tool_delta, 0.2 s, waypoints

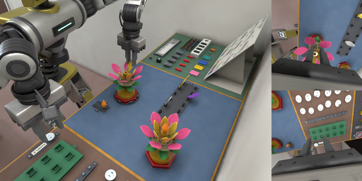R -209 396 296, 0 100 0, -57 0 -82, 38. L -15 459 709, -1 100 0, 80 0 -60, 20. Base. Camera 633, 1 66 75, 100 -1 0

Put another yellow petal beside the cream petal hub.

L501501508501500500498
